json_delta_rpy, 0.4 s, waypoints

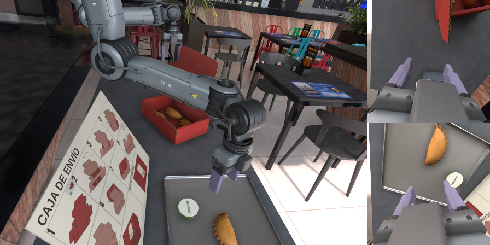R 266 -571 122, 0 0 -100, -99 -12 0, 66. L 488 126 217, 1 -8 -100, -97 24 -3, 74. Base. Camera -92 -827 566, 51 67 -55, 84 -53 12

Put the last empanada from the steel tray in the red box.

{"right": {"position": {"x": -32.2, "y": -66.2, "z": -45.2}, "rotation": {"roll": -0.1, "pitch": -0.2, "yaw": -29.0}}, "left": {"position": {"x": 0.3, "y": -0.2, "z": 0.2}}, "base": {"forward": -0.1, "left": 0.0, "turn_left": 0.0}}
